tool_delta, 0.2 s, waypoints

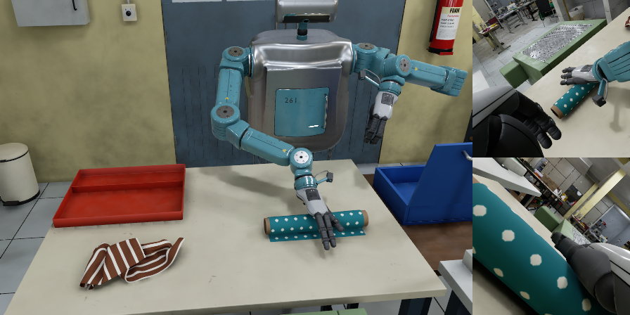R 214 700 867, 4 95 -32, 9 -32 -94, 29, tips 57 102 77, 26 138 103, 4 153 102. L 391 503 1100, -25 97 5, 18 0 98, 27, tips 15 -26 124, 21 -68 125, 4 -68 125. Base. Camera 685, -1 46 89, 100 2 0

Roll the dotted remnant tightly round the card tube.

R498525519500498500501t501499501i501505494m500500500 L500499500500500500501t500500500i501499500m500499501 B500500500
